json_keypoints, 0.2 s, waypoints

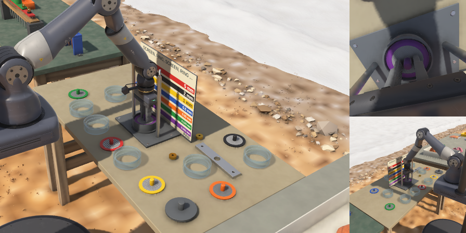R 556 3 55, 1 0 -100, -1 100 0, 27. Base. Camera -227 -1226 975, 51 67 -53, 81 -58 5
{"arm": {"points": [555.7, 2.4, 175.4, 556.5, -20.7, 55.4, 556.2, 25.9, 55.5]}, "base": [0.0, 0.0, 0.000]}

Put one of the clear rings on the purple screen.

{"arm": {"points": [547.4, 8.5, 195.4, 548.3, -14.8, 75.4, 548.1, 31.8, 75.4]}, "base": [0.4, -0.2, 0.000]}
